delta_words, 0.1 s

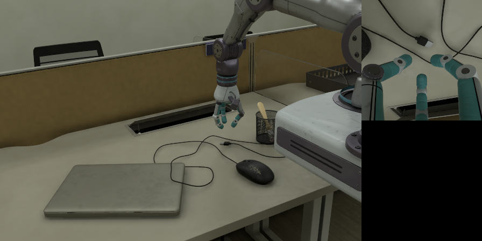R 112 429 994, -2 100 5, -93 -4 36, 28, tips 0 -22 123, 18 10 123, -18 10 123. Camera 500, -2 38 92, 100 6 0

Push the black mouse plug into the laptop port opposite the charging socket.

R right 7 near 9 tipnear 2 ccw 5 tipright 1 close 9t500501500i497499499m502499500
